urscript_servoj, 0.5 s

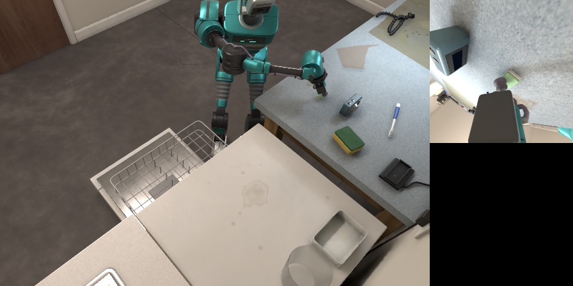R joints 130 -20 -89 60 -78 62 -101, 365 308 933, 3 51 -86, 1 -86 -51, 40. Torso joints 329. Camera 1295 -111 1870, -58 -1 -82, -5 100 3
servoj([2.2749, -0.3407, -1.5599, 1.0532, -1.3554, 1.0810, -1.7618])
rq_move(0)
set_torso([0.329])

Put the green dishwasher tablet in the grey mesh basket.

servoj([2.3394, -0.3476, -1.5948, 1.0317, -1.3005, 1.2990, -1.7693])
